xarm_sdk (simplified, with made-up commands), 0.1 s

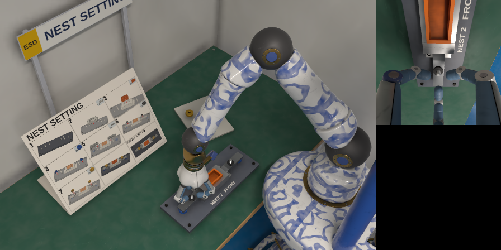R 374 250 62, -1 7 -100, -87 49 4, 32, tips 0 -24 132, 21 12 132, -21 12 133. Base. Camera -119 784 1214, 45 -48 -75, -73 -68 0
arm.set_servo_cartesian([374.1, 249.5, 61.7, 177.7, 3.2, -119.6])
arm.set_gripper_position(192)
arm.move_thumb(0.0, -24.2, 132.4)
arm.move_index(20.8, 12.0, 132.4)
arm.move_middle(-20.6, 12.2, 132.9)
base.move(0.0, 0.0, 0.0)

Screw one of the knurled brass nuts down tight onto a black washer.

arm.set_servo_cartesian([374.1, 249.6, 76.5, 177.7, 3.1, -119.6])
arm.set_gripper_position(190)
arm.move_thumb(0.0, -24.1, 132.4)
arm.move_index(20.8, 12.2, 132.3)
arm.move_middle(-20.7, 12.3, 132.8)
base.move(0.1, -0.1, 0.0)
